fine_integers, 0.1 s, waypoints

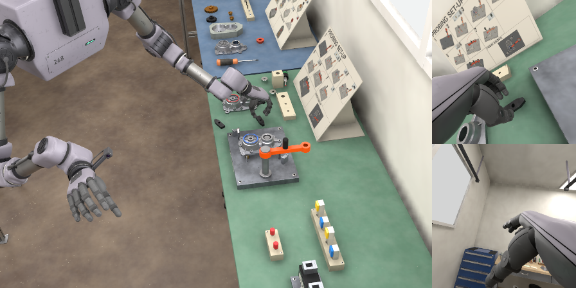R 569 -331 465, 88 -15 -44, 32 -50 80, 96, tips 15 -12 123, 26 105 124, 5 106 125, -16 106 122, -40 102 103. L 337 595 42, 0 0 -100, -53 -85 0, 32, tips 15 -23 124, 23 -70 125, 5 -70 125, -11 -40 66, -27 -38 60. Base. Camera 1291 -741 1333, -50 56 -66, 78 62 -7
56877,-33077,46459,19921,10141,11139,9600,1502,-1205,12306,2592,10544,12443,500,10634,12532,-1610,10620,12174,-3972,10203,10318,33687,59490,4175,-30159,8646,36,3186,1514,-2347,12425,2258,-7039,12532,500,-7028,12526,-1129,-4005,6649,-2705,-3766,5958,0,0,0

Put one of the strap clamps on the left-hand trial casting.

56879,-33067,46455,20031,10161,11053,9600,1499,-1201,12307,2591,10539,12445,500,10631,12533,-1610,10615,12175,-3972,10200,10320,34070,59242,3216,-30272,8506,14,3213,1525,-2351,12429,2264,-7005,12547,500,-7022,12529,-1128,-4080,6603,-2710,-3690,5966,-3,7,2
